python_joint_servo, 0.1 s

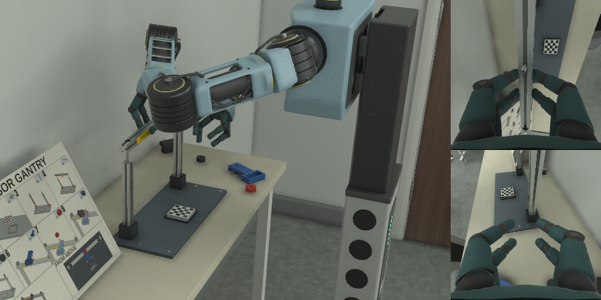R joints 5 57 -35 110 100 -46 20, 393 -120 128, 14 81 -57, 98 -18 0, 32, tips 19 -24 131, 19 24 131, -19 24 131, -19 -24 131. L joints 69 51 -69 121 -106 97 -115, 429 170 263, 13 1 -99, -99 1 -13, 13, tips 19 14 129, 19 -15 130, -19 -15 130, -19 15 130. Torso joints 755. Base. Camera -283 1666 924, 30 -87 -40, -94 -34 4
right.servo_j([0.096, 0.988, -0.614, 1.919, 1.746, -0.804, 0.354])
right.gripper.move(0.032)
right.move_thumb(0.019, -0.024, 0.131)
right.move_index(0.019, 0.024, 0.131)
right.move_middle(-0.019, 0.024, 0.131)
right.move_ring(-0.019, -0.024, 0.131)
left.servo_j([1.202, 0.894, -1.206, 2.112, -1.854, 1.700, -2.006])
left.gripper.move(0.013)
left.move_thumb(0.019, 0.014, 0.129)
left.move_index(0.019, -0.015, 0.130)
left.move_middle(-0.019, -0.015, 0.130)
left.move_ring(-0.019, 0.015, 0.130)
torso.move(0.755)
base.move(0.000, 0.000, 0.000)

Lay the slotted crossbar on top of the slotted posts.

right.move_thumb(0.019, -0.023, 0.131)
left.servo_j([1.195, 0.893, -1.212, 2.106, -1.864, 1.690, -2.009])
left.gripper.move(0.000)
left.move_thumb(0.019, -0.013, 0.113)
left.move_index(0.019, 0.026, 0.099)
left.move_middle(-0.019, 0.027, 0.098)
left.move_ring(-0.019, -0.027, 0.098)
